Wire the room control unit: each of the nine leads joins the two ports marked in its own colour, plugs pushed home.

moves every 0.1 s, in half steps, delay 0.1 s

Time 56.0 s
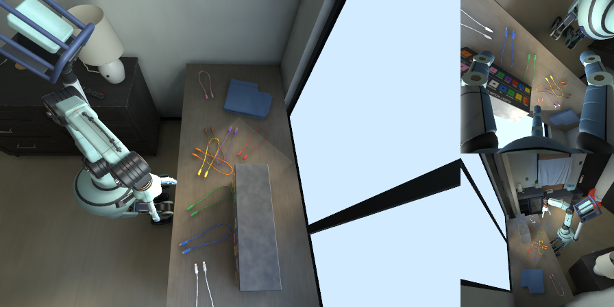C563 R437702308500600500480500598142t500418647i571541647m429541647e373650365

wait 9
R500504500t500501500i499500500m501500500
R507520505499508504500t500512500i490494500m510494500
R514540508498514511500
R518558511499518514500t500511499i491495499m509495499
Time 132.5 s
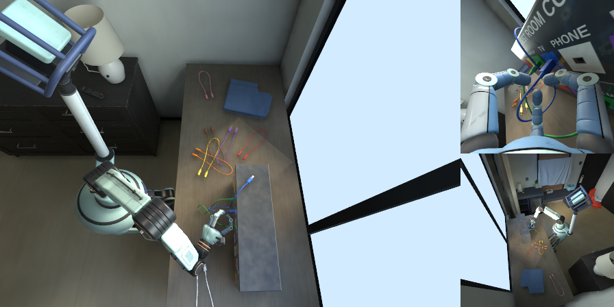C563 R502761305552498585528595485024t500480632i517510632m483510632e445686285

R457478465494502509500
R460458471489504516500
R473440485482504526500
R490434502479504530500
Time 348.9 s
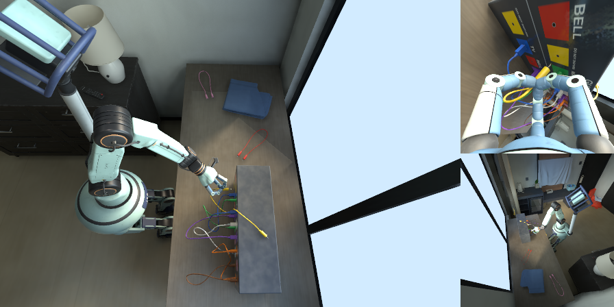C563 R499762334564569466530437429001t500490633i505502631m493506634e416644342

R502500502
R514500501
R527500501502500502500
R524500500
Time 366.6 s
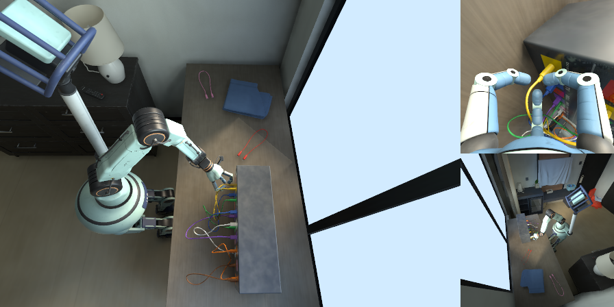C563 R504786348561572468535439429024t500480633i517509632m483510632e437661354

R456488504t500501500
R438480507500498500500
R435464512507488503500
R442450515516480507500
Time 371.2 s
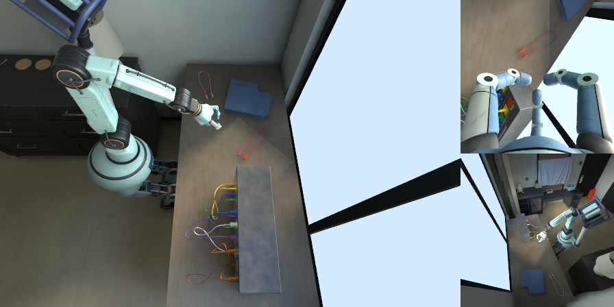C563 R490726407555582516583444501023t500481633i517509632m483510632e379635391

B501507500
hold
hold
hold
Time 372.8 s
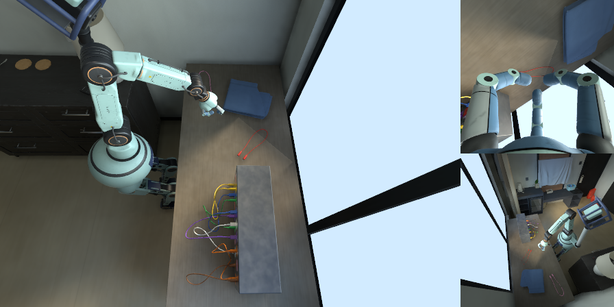C563 R488740435532593516580465548023t500481633i517509632m483510632e399638399

R492536569484468511500
R492536569484468511500
R490536569484468511500
R488536569481470510500
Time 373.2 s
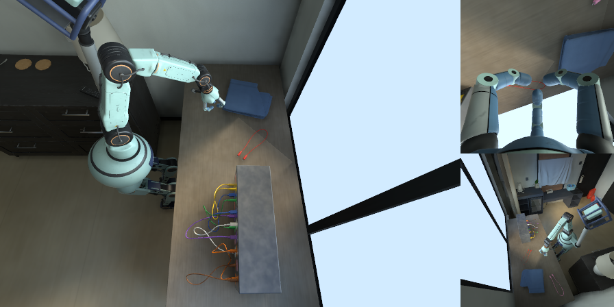C563 R486748450520597510568479570023t500481633i517509632m483510632e410643407

R488538569481470510500
R488538569481470510500
R486538570481470510500
R485538572481470510500
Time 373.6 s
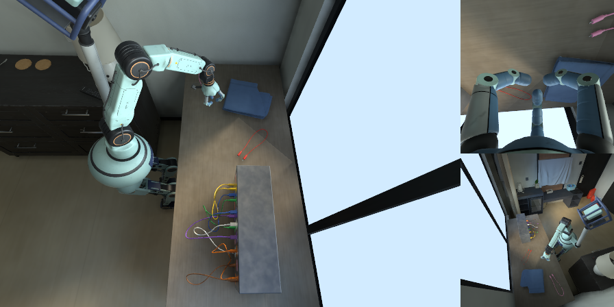C563 R483755463513599500554493584023t500481633i517509632m483510632e417649417

R485538572481470508500
R483540570481470508500
R481540571481470508500
R481540571481468508500
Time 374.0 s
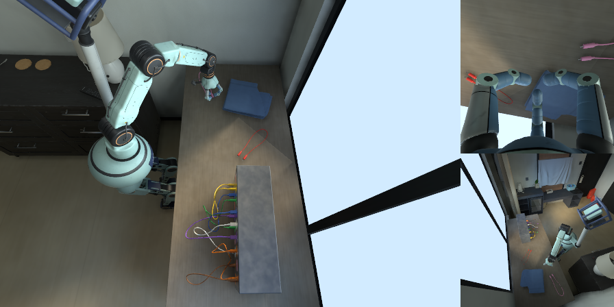C563 R479764480507599486531511594023t500481633i517509632m483510632e425662435

R480542569481468506500
R479542571481468506500
R477542571481470506500
R476542568481470506500
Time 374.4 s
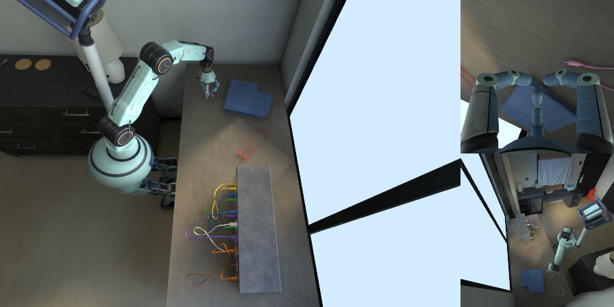C563 R475773495507596473507527596023t500481633i517509632m483510632e426677451

R474542566480468504500
R473542564482468503500
R474542560482472503500
R475542553484474503500
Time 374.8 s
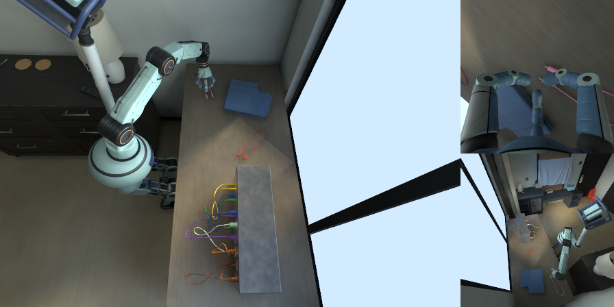C563 R470781507511592462487539591023t500481633i517509632m483510632e424690462

R480546536488480502500
R488546521492486501500
R497538507
R500530498500498500500
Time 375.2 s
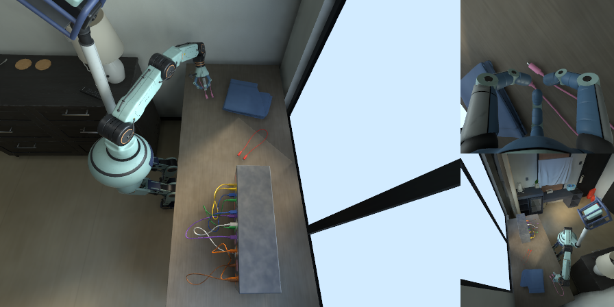C563 R466791516515588455472547583023t500481633i517509632m483510632e420707471

R501516496
R502506498
hold
hold
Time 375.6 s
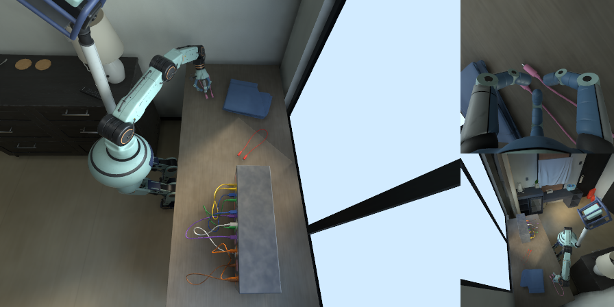C563 R466794515515588455472547583023t500481633i517509632m483510632e421708471

hold
R508516490
R517532483
R515532481
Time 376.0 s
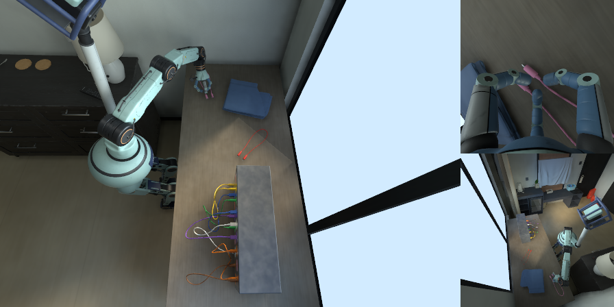C563 R467797514515588455472547583023t500481633i517509632m483510632e421708471

R508524486
R501516492
R500510498
R500508500
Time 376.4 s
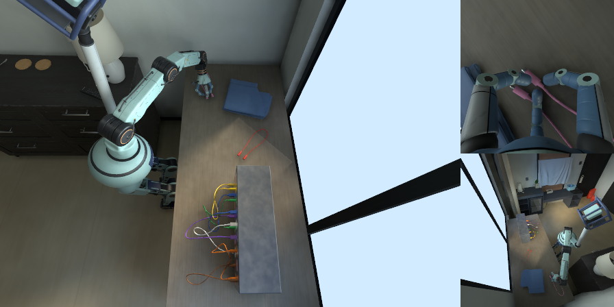C563 R469801512515588456472547584023t500481633i517509632m483510632e423709470

Rt500505500i496498501m504498501
Rt500505500m504498501
hold
Rt500504500i495498500m505498500
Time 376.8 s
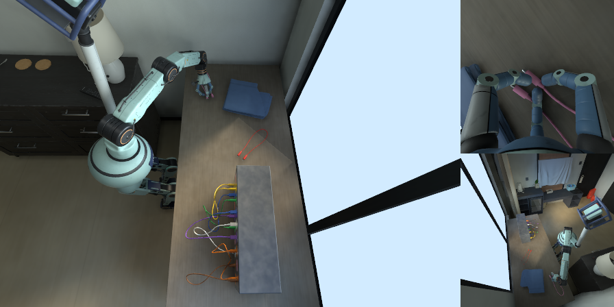C563 R469801511516588455472547584018t500482633i514508633m486508633e423709470

Rt500504500i495497500m505497500
Ri495497500m505497500
Rt500499500m505497500
Rt500501499i497498497m502499498
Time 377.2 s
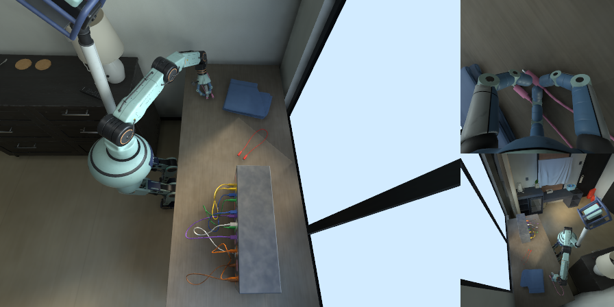C563 R469801512516588455472547583010t500483632i511505634m490505634e423709470

Rt500503498i493497494m506497494
Rt500507497i489495491m510495491
Rt500508497i488494491m511494491
R500500500
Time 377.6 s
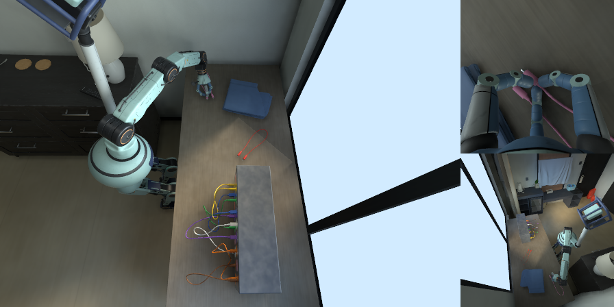C563 R469801512516588455472547583006t500487629i509504632m491504632e423710470

R500494498
R500486498t500502501i489496492m512496492
R500482500i488496492
R500480502t500502500
